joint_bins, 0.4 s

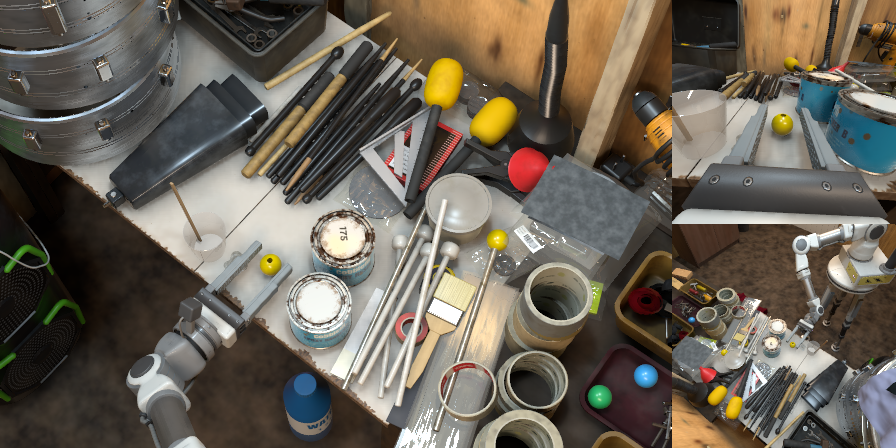R joints 6 101 46 104 -39 -69 129, 475 414 34, 70 71 -6, 71 -70 0, 48. Torso joints 293. Camera 549 -250 1547, 2 43 -90, 100 -9 -2

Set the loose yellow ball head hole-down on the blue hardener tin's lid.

126 134 125 119 123 128 132 152 128
